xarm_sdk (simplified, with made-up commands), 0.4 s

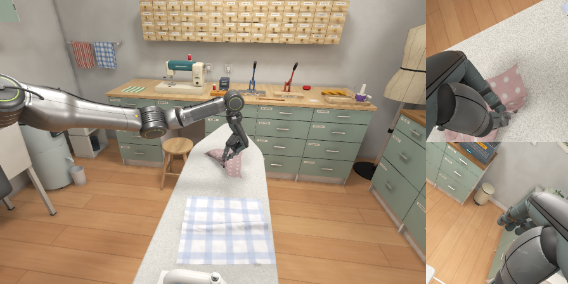R 709 45 1567, 0 0 -100, 100 0 0, 114, tips 18 -13 147, 25 124 148, 5 125 149, -15 125 145, -33 123 122. L 643 634 956, -51 -12 -85, -83 -18 53, 0, tips 17 -46 149, 20 -63 150, 8 -54 75, -12 -51 67, -26 -50 61. Camera 686 -169 1469, -11 87 -48, 99 14 1
right.set_servo_cartesian([709.3, 44.7, 1567.2, -179.9, 0.2, 90.0])
right.set_gripper_position(850)
right.move_thumb(17.7, -12.6, 147.0)
right.move_index(25.1, 124.1, 148.4)
right.move_middle(4.7, 124.6, 149.1)
right.move_ring(-14.9, 125.1, 144.7)
right.move_little(-33.4, 122.9, 122.4)
left.set_servo_cartesian([643.2, 633.8, 956.0, 148.1, -0.3, -77.4])
left.set_gripper_position(0)
left.move_thumb(17.2, -46.4, 149.1)
left.move_index(19.9, -62.5, 149.9)
left.move_middle(7.5, -53.7, 74.6)
left.move_ring(-12.3, -50.7, 66.6)
left.move_little(-26.0, -49.5, 60.5)

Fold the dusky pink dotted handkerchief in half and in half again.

right.set_servo_cartesian([708.8, 44.7, 1567.5, -180.0, 0.1, 90.0])
left.set_servo_cartesian([668.5, 630.6, 935.4, 145.0, 0.4, -78.3])
left.move_thumb(19.0, -64.8, 142.3)
left.move_index(22.6, -46.5, 143.8)
left.move_middle(7.6, -53.3, 74.1)
left.move_ring(-12.6, -51.0, 66.3)
left.move_little(-25.3, -48.9, 60.9)
